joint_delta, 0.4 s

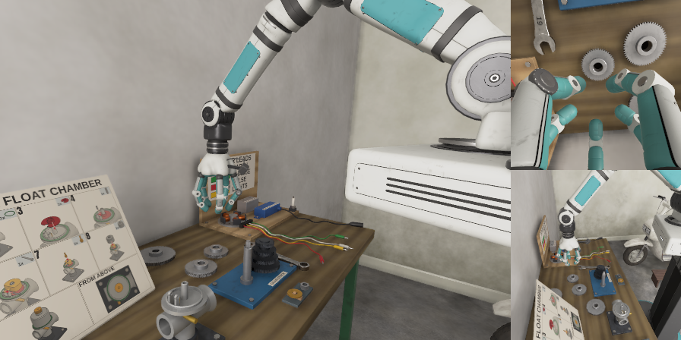R joints -16 47 93 0 41 -33, 616 159 142, -1 0 -100, 66 75 -1, 48, tips 0 -32 147, 31 -10 146, 19 26 146, -19 26 146, -31 -10 146. Torso joints 855. Base. Camera -99 594 400, 77 -61 -18, -62 -79 4

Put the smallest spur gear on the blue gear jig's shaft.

R496540501499455353500t500500499i500500500m500500501r500500501l500500500
